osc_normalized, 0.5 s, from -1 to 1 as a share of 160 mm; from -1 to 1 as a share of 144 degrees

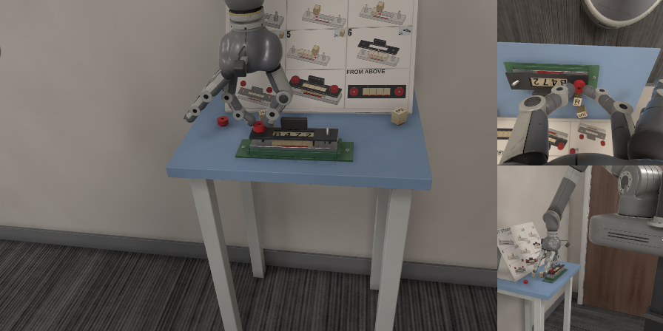R 541 -160 78, 0 0 -100, -19 98 0, 12, tips 0 -21 176, 30 126 156, 0 14 175, -30 126 156. Base. Camera -114 -489 477, 72 40 -57, 42 -90 -11

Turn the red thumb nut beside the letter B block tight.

[0.004, -0.003, -0.005, -0.001, -0.001, -0.430, 1.00, 0.000, 0.014, -0.007, 0.000, 0.000, 0.000, 0.000, 0.000, 0.000, 0.000, 0.000, 0.000, 0.000, 0.000, 0.000]
